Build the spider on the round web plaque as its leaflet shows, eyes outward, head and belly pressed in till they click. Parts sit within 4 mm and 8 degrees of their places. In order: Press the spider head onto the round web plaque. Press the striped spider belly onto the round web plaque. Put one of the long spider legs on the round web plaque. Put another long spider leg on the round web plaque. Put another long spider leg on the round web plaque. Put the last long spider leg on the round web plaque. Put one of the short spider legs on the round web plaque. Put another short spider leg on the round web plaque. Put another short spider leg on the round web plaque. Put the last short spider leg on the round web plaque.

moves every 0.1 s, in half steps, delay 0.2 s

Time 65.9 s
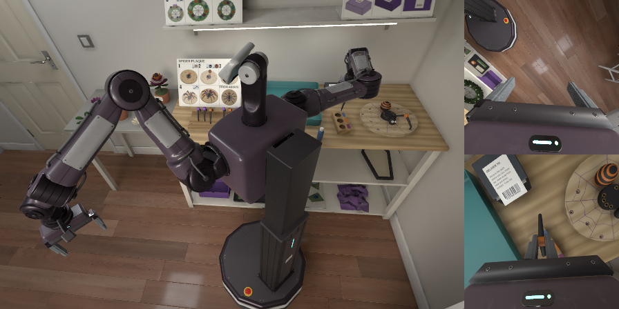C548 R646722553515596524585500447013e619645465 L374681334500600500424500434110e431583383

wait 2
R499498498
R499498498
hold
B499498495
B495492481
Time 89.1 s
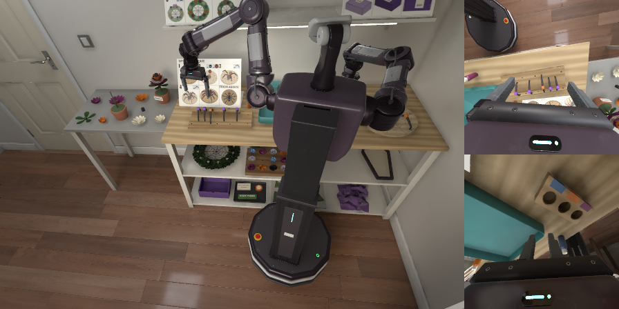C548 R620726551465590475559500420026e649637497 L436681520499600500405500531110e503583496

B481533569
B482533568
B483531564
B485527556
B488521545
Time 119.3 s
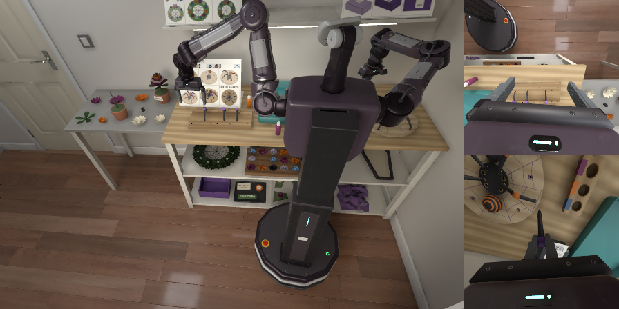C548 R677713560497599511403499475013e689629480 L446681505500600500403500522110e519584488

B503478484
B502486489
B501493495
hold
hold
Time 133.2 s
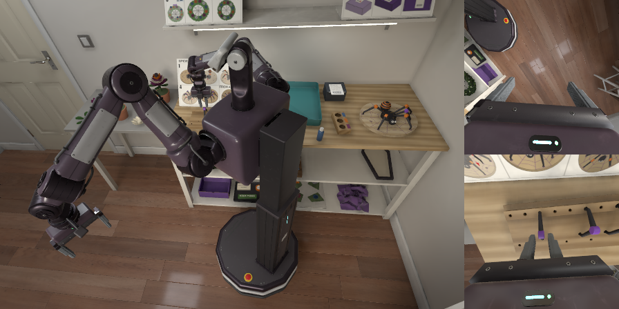C548 R440736565500600500600500491025e505638537 L379681334500600500435500424110e428584391

R502522499
R504510499
hold
hold
R502498499500500500475
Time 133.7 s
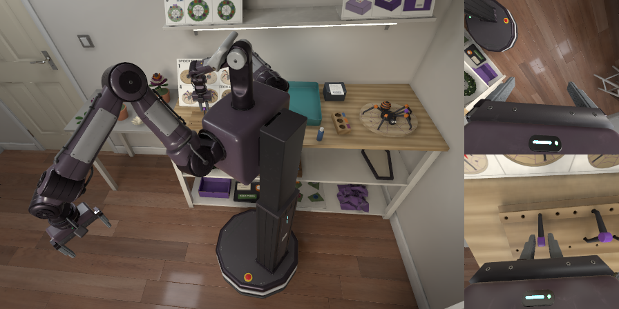C548 R440741565500600500600500491025e504643538 L379681334500600500435500424110e428583391

hold
hold
R504500501
hold
hold
hold
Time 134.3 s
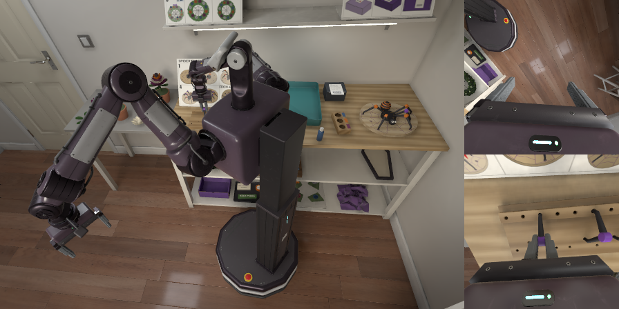C548 R440741565500600500600500492013e504643538 L379681334500600500435500424110e428583391

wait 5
R504486501
R502466499
R495440486
R489420470500502500500
R484408459500508500500
R481406454500512500500e490452483
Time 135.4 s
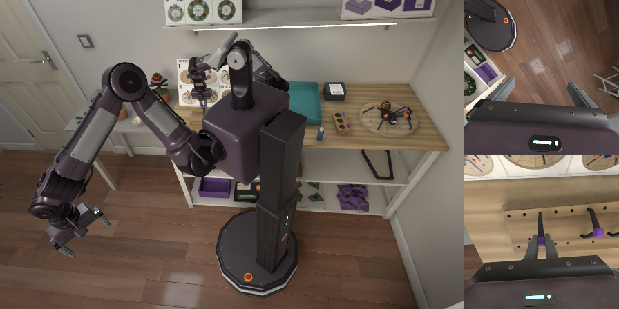C548 R439732564499600500600501491013e506637538 L379681334500600500435500424110e428583391

R485428463498510499500e485454479
R492454477499508498500
R498478491
hold
R504500501499500502500
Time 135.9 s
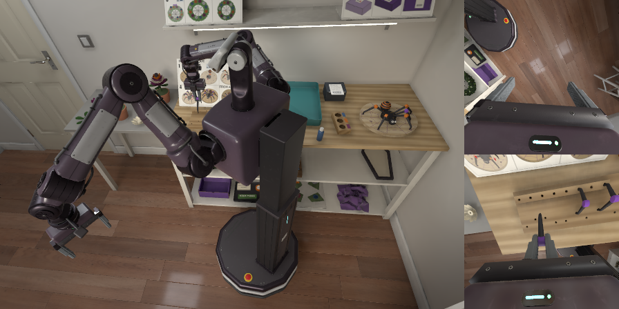C548 R435713554500600500599500483013e505627535 L379681334500600500435500424110e428584391

hold
hold
hold
hold
B500499498
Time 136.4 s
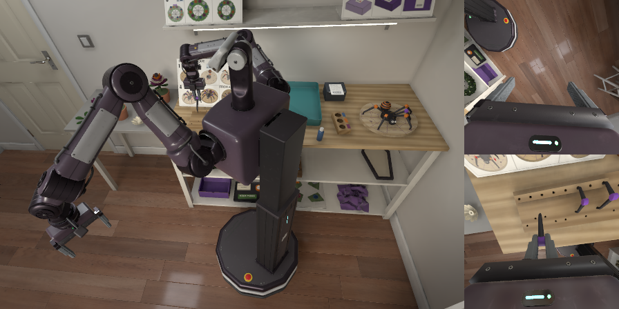C548 R435713554500600500598500483013e506627535 L379681334500600500435500424110e428584391

B498496492
B496491483
B494485474
B492480465
B490477458
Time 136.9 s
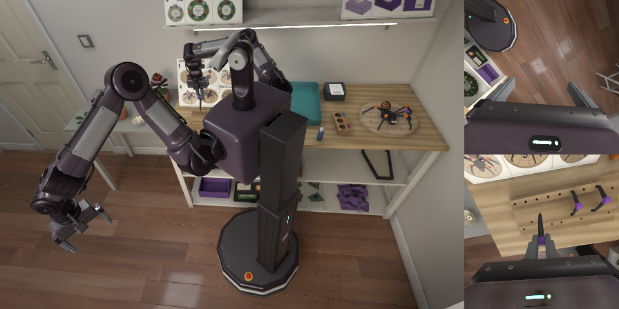C548 R445713559500600500598500478013e515627537 L378682341501600500432501427110e431584397

B488473450
B486469443
B484466437
B483464432
B482461428
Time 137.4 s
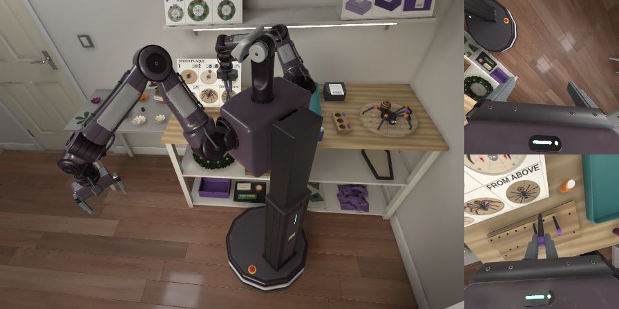C548 R491713577500600500591500459013e555627540 L382682377501600500419500442110e445584420

B481459425
B480458422
B479458420
B479458420
B479457420
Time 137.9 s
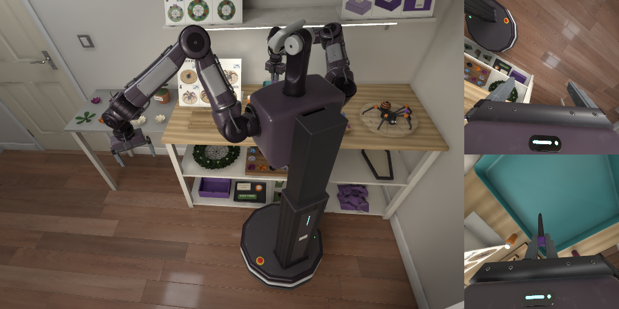C548 R563713584500600500575500434013e613627530 L400681424500600500405500468110e472584447

B480458421
B481460424
B482462428
B483464433
B485466438
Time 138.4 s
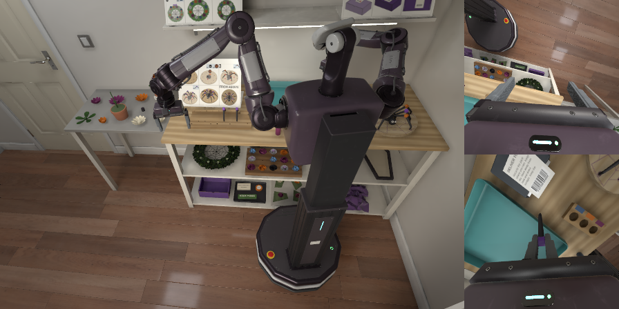C548 R634713570499600500553500415013e666627504 L432681464500600500400500497110e507584466

B487470445
B488474451
B490478459
B492482467
B494487475
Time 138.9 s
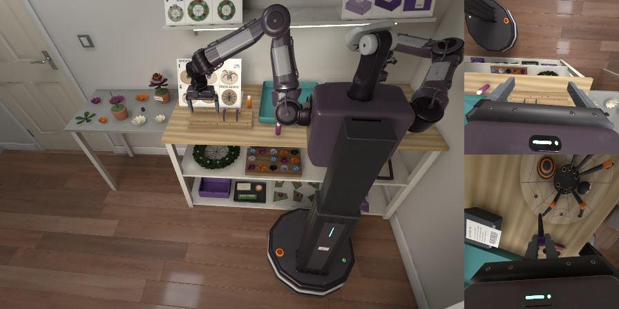C548 R679713548499600500534500406013e697627477 L460681486500600500402500518110e534584472

B496491483
R496498499
hold
hold
hold
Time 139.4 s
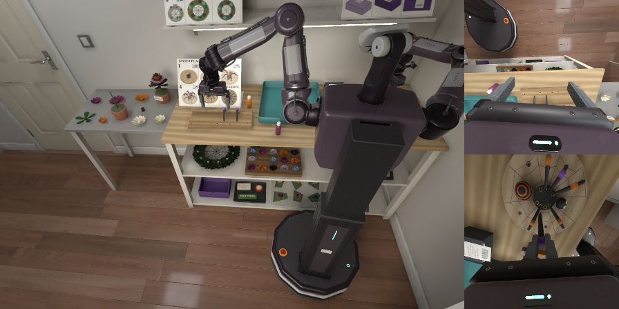C548 R690713541499600500529500404013e704627469 L468681490500600500403500523110e541584473

hold
hold
hold
hold
hold
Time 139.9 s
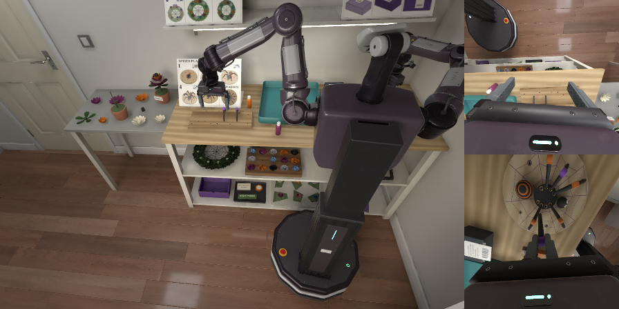C548 R689713541500600500529500404013e704627469 L467681490500600500403500523110e541584473

R501508496
R504522493
R507542487500502500500
R510560484
R510568484500502500500
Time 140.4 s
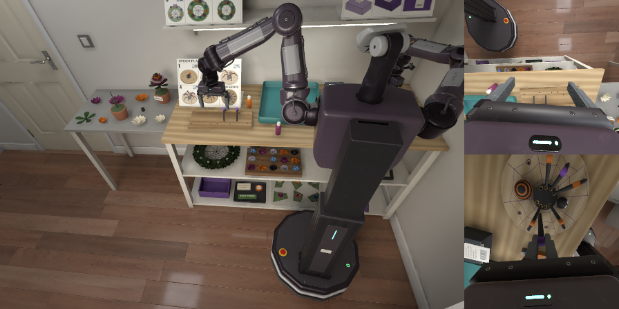C548 R690718540500600500529500404013e705630469 L467681491500600500403500523110e541584473

R510564486500504500500
R507548489
R504528491
R504512493
R501502496
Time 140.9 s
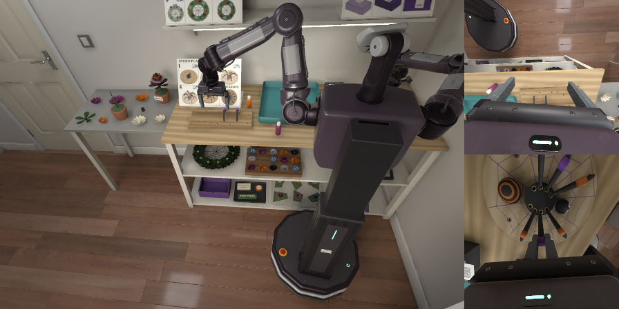C548 R692733537500600500527500404013e708637469 L467681491500600500403500523110e541584473

R501498498
hold
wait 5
R501506498
R501514498
R501518498
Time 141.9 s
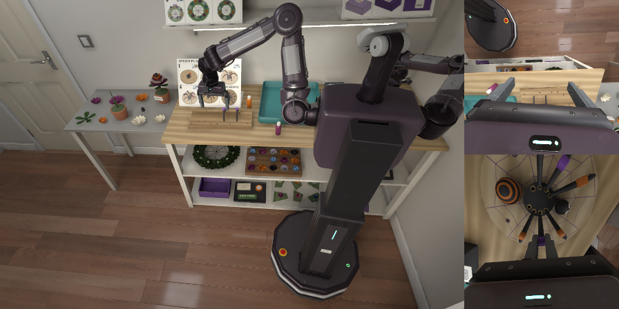C548 R692733537500600500527500404013e708638469 L467681491500600500403500523110e541584473

R502518499
R501518496
R501516496
R501516498
R501514498
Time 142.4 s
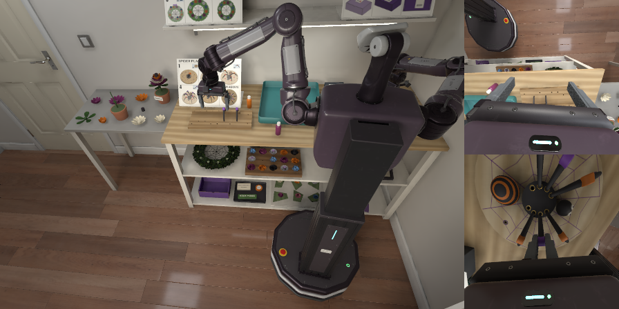C548 R692739537500600500527500404013e707640470 L467681491500600500403500523110e541584473

R501508498
hold
hold
R501500496500500500512
hold
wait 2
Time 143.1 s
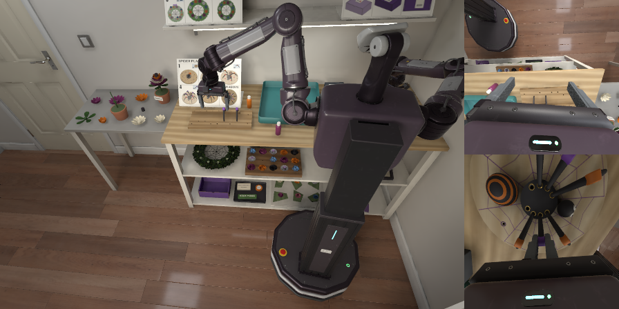C548 R692741537500600500527500404013e707641470 L467681491500600500403500523110e541584473

hold
hold
hold
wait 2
R501484498
R501466498
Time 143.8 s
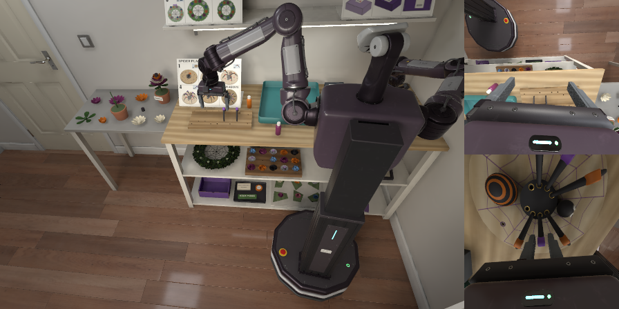C548 R692741537500600500527500404025e707642470 L467681491500600500403500523110e541584473

R499452498e497472497
R492446498501500498500
R470456504505490487500
R447476511510480476500
R450488510508482477500
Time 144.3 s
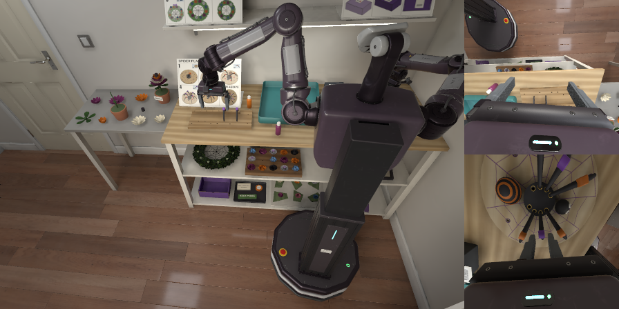C548 R691731537502600501528500404025e706635469 L467681490500600500403500523110e541584473

R465492505504488485500
R485496502
R498498499
hold
hold
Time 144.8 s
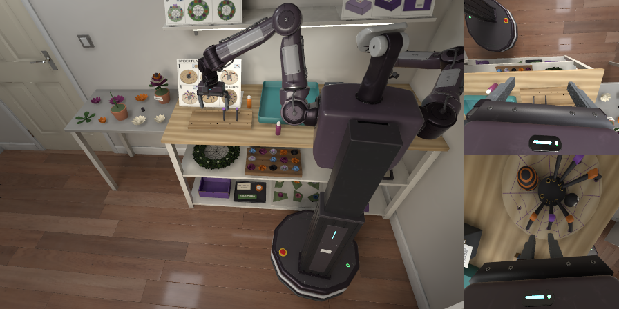C548 R681728540516598507539500408025e700632473 L467682491500600500403500523110e541584473

B500500501
B501503507
B503507520
B504512534
B506517547
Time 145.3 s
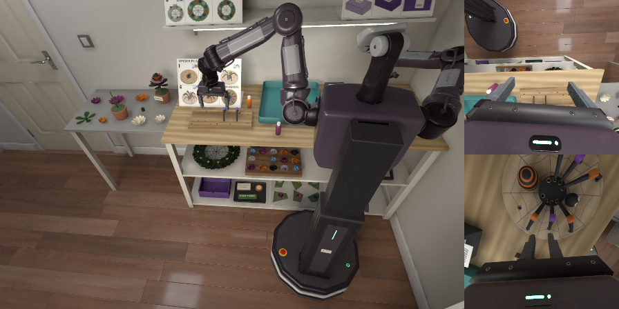C548 R679728541515599507541500409025e697632477 L466681489500600500402500521110e538584472

B507521557
B507523565
B508524569
B508525572
B508525571
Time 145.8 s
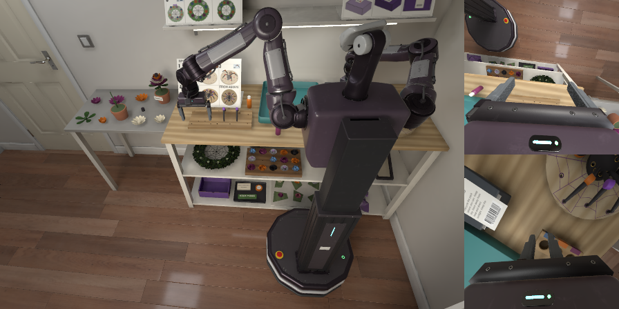C548 R639728561514599510559500419025e670632503 L442681465500600500400500501110e515584463

B507524566
B507521559
B506517550
B505513538
R507500498 B503509525
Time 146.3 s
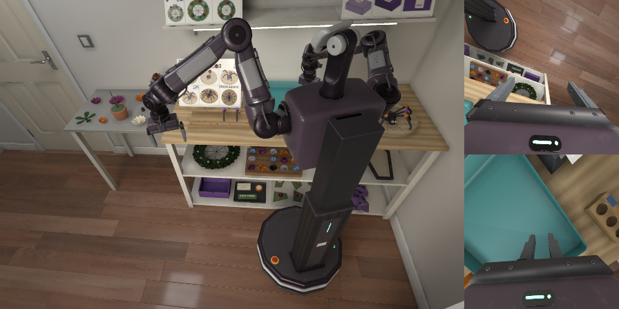C548 R588728572511598513577500436025e634632523 L421682430501600500403501476110e494584447

B501504511
B502502508
B506504518
B510508533
B513511546
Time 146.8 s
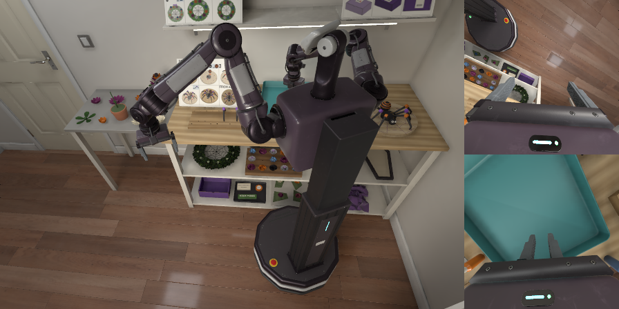C548 R574728573510599514582500442025e623632528 L418681419500600500405500468110e488584442

B517514557
B519517565
B520518569
B520518571
B520518571
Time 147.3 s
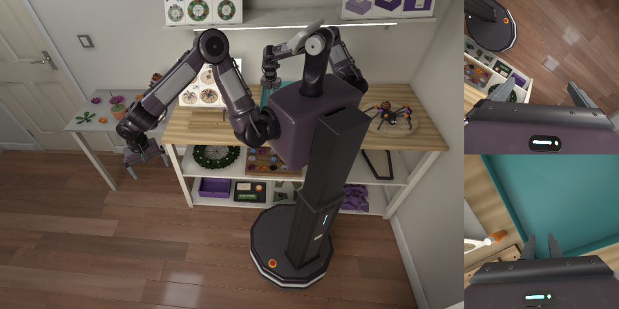C548 R531729576507599515592500460025e587632542 L410681393500600500414500450110e474584429

B519516566
B517514558
B514512549
B511509537
B507506524
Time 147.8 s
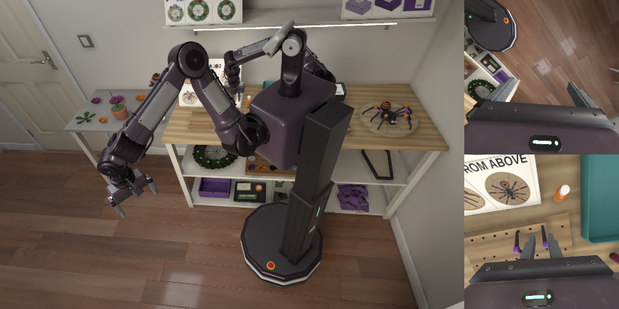C548 R482728567503599517599500484025e546632548 L410682360500600500429500430110e464584411

hold
hold
hold
hold
hold
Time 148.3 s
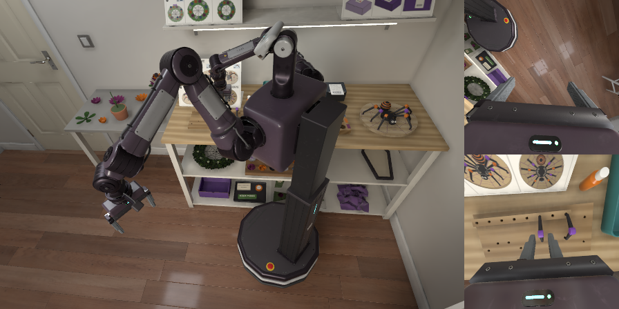C548 R471728563502599517599500490025e539632548 L411681352500600500433500426110e462584408

hold
hold
hold
hold
hold
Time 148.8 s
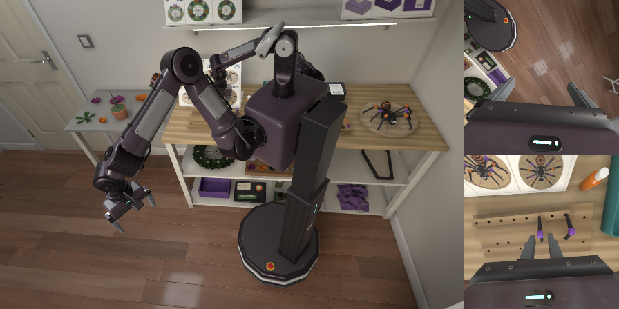C548 R471728563502599517599500490025e539632548 L411682352500600500433500426110e462584408

hold
hold
hold
hold
R500512500
R498526499
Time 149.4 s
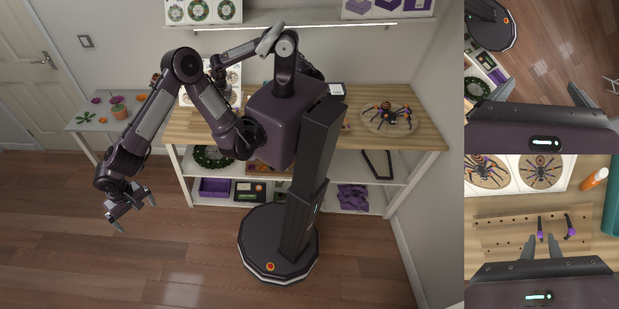C548 R471728563502599517599500490025e539632548 L411681352500600500433500426110e462584408

R498540501500498500500
R498550501
R500544500
R502530499
R504516499
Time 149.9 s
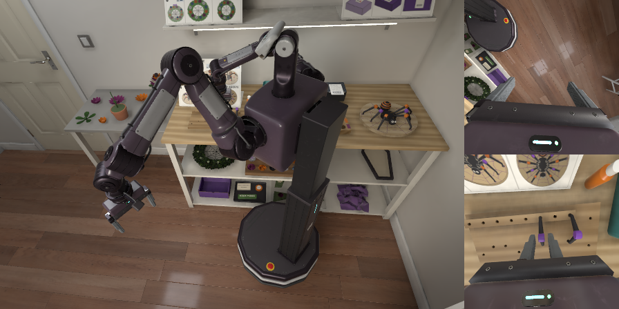C548 R470738563502599517600500491025e536638548 L411681352500600500433500426110e462584408

R502504501
hold
R502498499500500500475
hold
hold
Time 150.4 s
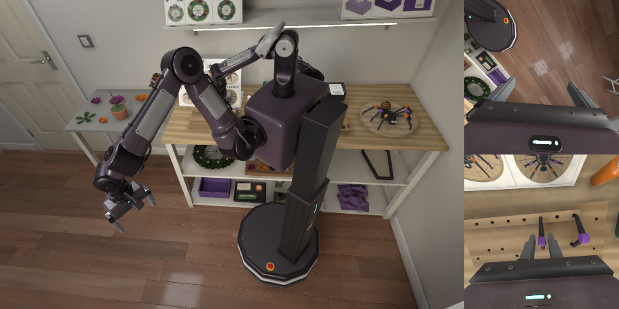C548 R470741563502599517600500491025e535640548 L411681352500600500433500426110e462584408

hold
hold
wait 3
R502484501
R504468501
R506446500
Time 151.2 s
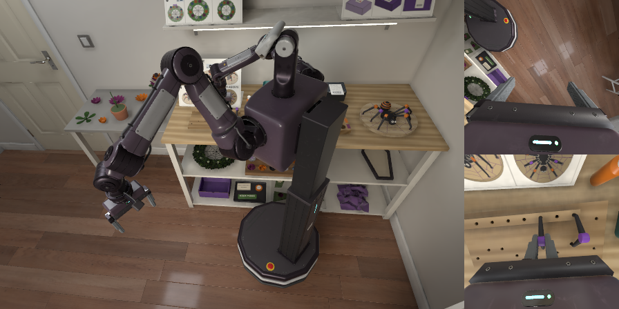C548 R470741563502599517600500491013e535639548 L411681352500600500433500426110e462584408

R513432497
R547430496501500502500e553456512
R586440494503500505500e593460524
R614464493504500507500e621476528
R626490494504498509500
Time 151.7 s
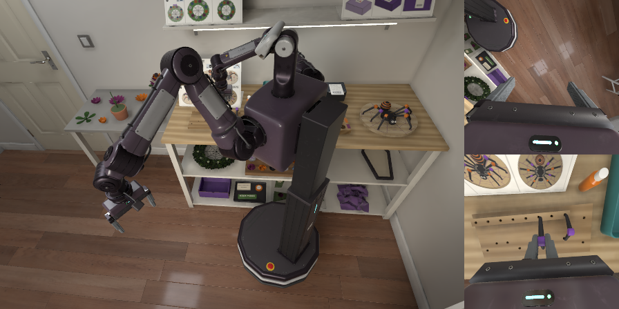C548 R476725562500598518600501491013e549629551 L411682352500600500433500426110e462584408

R628506494504498507500
R626508494504500507500
R625506496504500507500
R624504500504500507500
R621504503503500505500
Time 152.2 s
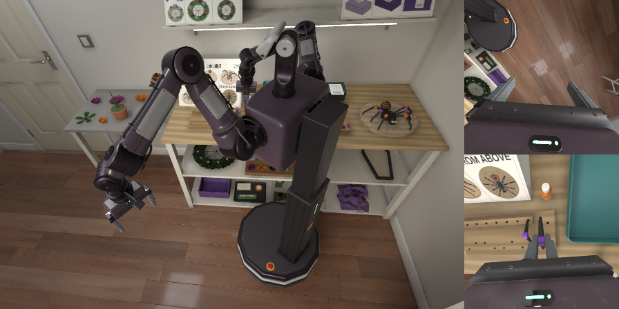C548 R510723561492597523599510492013e589634553 L411681352500600500433500426110e462584408

R615504503503500505500
R612504505500506506500
R615504510498514508500e611582393
R621502513496528509500e595546382
R630502516491544510500e577516382
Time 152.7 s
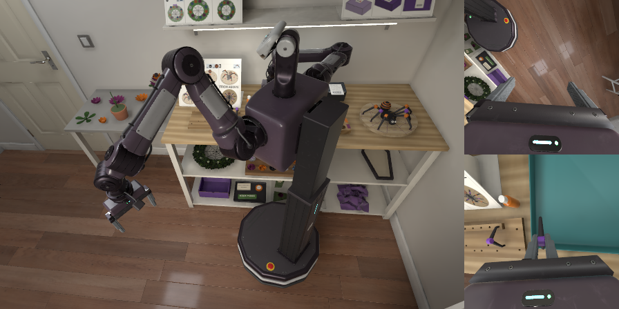C548 R542724562485596525598518490013e627659531 L411681352500600500433500426110e462584408

R627500519486554513500e559486394
R626500523484562512500e544460410
R625498527482566512500e527444435
R623498528480570511500e517432453 Le499500502
R623498528481572509500e506424470
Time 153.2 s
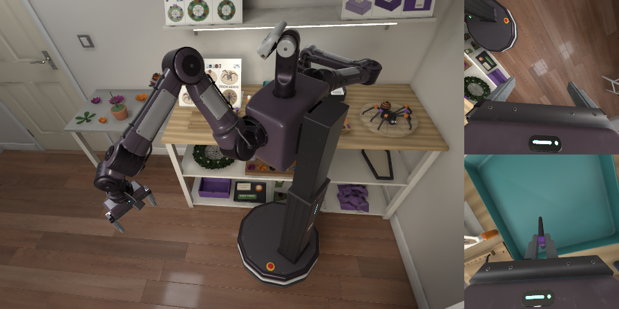C548 R577725567485597521579524444013e642654504 L411681352500600500433500426110e462584408

R626498525482574506500e498422483
R627498519481576503500e492438498
R626498515481576503500e490452508
R628498509482576499500e490468514
R629498503483574495500e489472518
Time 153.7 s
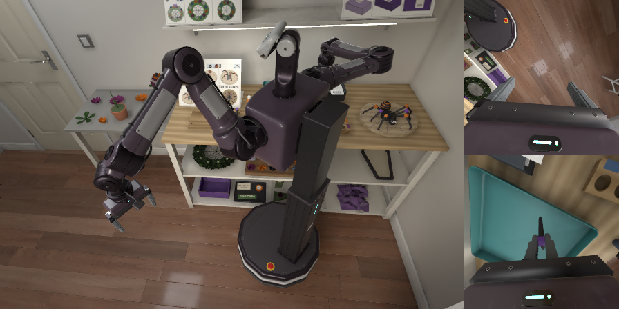C548 R612725574490599511521513403013e642636500 L411681352500600500433500426110e462584408

R628498492483572493500e488478524
R628498484484570492500e485474527
R626498475487564488500e485478527
R627498467487560486500e485484527
R625498458489550487500e488490524
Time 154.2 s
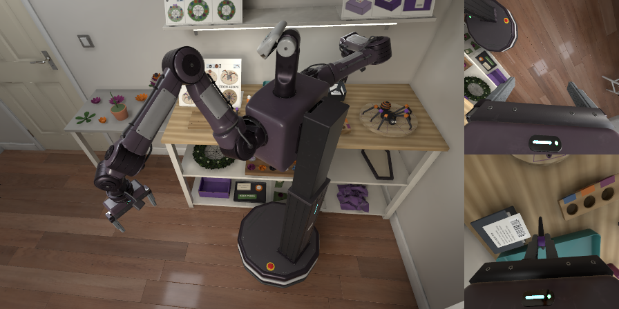C548 R647724574498600498453497412013e638629506 L411681352500600500433500426110e462584408

R622498453491536485500
R621498449493522486500
R619500449495508488500
R608512452496500491500
R589534459
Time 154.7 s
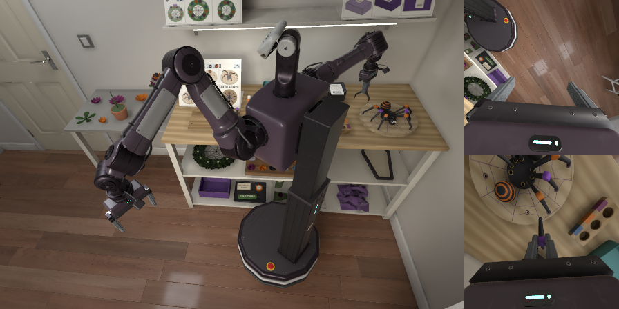C548 R681725562508599489425498434013e636630512 L411681352500600500433500426110e462584408

R559542474
R523536490499500498500
R502524499
hold
hold
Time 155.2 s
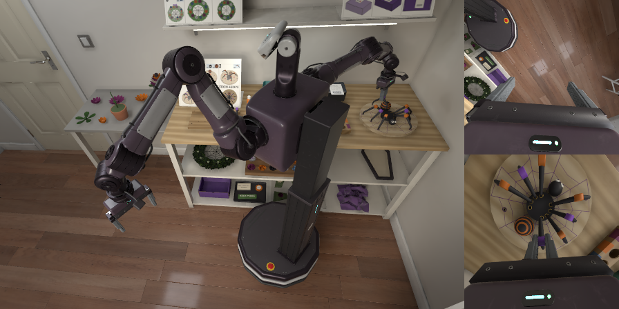C548 R698733555511598487425499434013e636638517 L412681352500600500433500426110e462584408

hold
hold
hold
R499500498
R497498495
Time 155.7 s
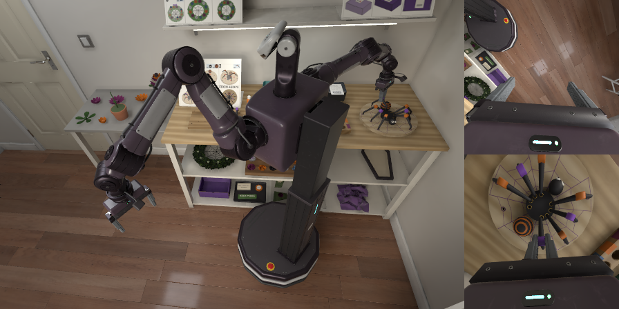C548 R698734555511598487425500434013e636638517 L412681352500600500433500426110e462584408

hold
hold
R499498498
hold
hold
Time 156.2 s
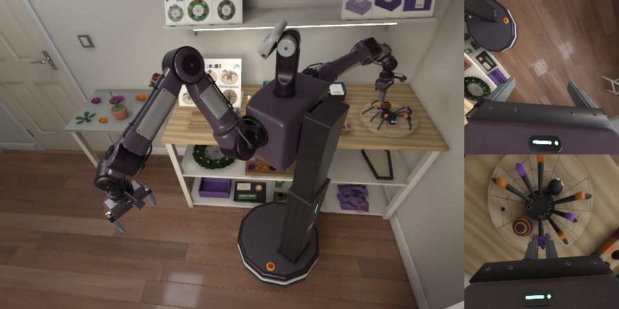C548 R698734555511598487425500434013e636638517 L412681352500600500433500426110e462584408

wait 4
R501500498
R499506498502498501500
R499514498
R499516496
R499516498
R501514498
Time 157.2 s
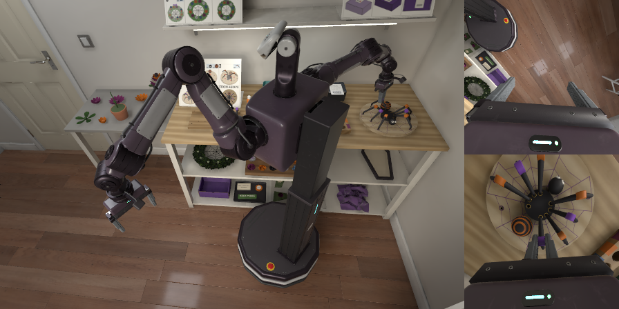C548 R698736555511599487425500433013e636639516 L412681352500600500433500426110e462584408

R501514498
R499516498
R499514498
R499508498
hold
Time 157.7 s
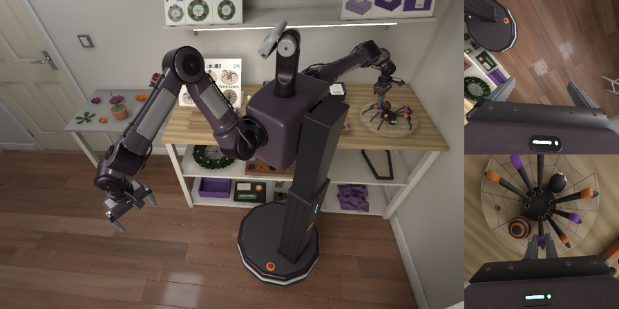C548 R698741555511599487425500434013e636642517 L412681352500600500433500426110e462584408

hold
hold
R501502498500500500512
hold
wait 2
R501498498
